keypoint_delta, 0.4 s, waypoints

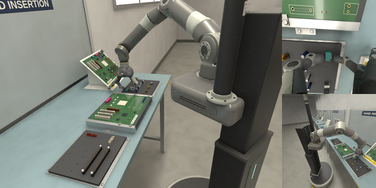R -130 548 1175, 0 100 0, -95 0 31, 26, tips 0 -26 158, 30 125 157, 0 23 160, -30 124 157. Base. Camera 575, -3 45 89, 100 6 0

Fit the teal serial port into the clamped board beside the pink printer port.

R500508500504499499495499502t500501499i500500500m500500500r500500500 B500500500
